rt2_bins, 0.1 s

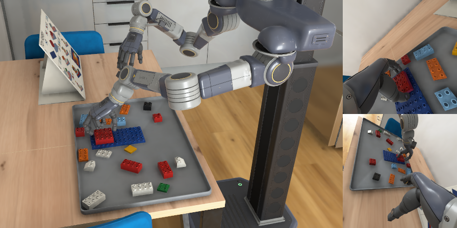R 422 -291 141, 0 0 -100, 58 82 0, 96, tips 15 -12 123, 21 106 124, 4 106 125, -13 107 122, -28 104 102. L 591 -13 42, 0 0 -100, -100 0 0, 68, tips 15 -3 124, 23 -86 126, 6 -86 125, -10 -43 56, -22 -41 51. Base. Camera 663 1242 907, -21 -81 -54, -97 24 2

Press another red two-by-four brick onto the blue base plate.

0 128 128 128 128 128 128 0 128 128 128 128 128 128 128 128 128 128 128 128 128 128 128 128 128 131 128 128 128 63 128 128 128 128 128 128 128 128 128 127 127 130 127 127 127 128 128 128
